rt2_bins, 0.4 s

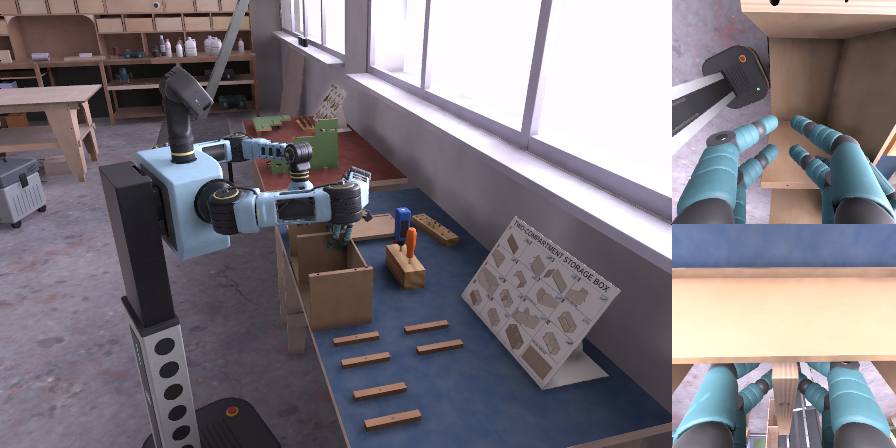R 442 -146 1010, -33 12 -94, -37 -93 2, 7, tips 19 -12 129, 19 12 130, -19 11 130, -19 -12 130. L 403 -25 1057, -5 -13 -99, 93 -38 0, 12, tips 19 14 131, 19 -14 131, -19 -14 132, -19 14 131. Base. Camera -346 -1275 1735, 52 74 -43, 82 -58 -1

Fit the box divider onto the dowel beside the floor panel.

0 127 128 120 128 128 128 255 128 128 128 128 128 128 128 128 128 128 128 128 128 128 128 128 128 128 227 128 128 128 128 128 128 128 128 128 128 128 128 128 128 128
